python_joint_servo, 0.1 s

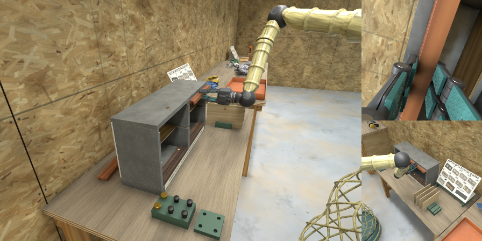R joints 109 55 23 118 -28 82 51, 757 -431 294, 98 -21 0, 0 0 -100, 22. Torso joints 796. Base. Camera 699 653 632, 15 -90 -42, -99 -16 -1
arm.servo_j([1.898, 0.952, 0.394, 2.062, -0.485, 1.438, 0.890])
arm.gripper.move(0.022)
torso.move(0.796)
base.move(0.000, 0.000, 0.000)

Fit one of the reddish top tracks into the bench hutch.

arm.servo_j([1.894, 0.946, 0.399, 2.050, -0.480, 1.431, 0.895])
arm.gripper.move(0.000)
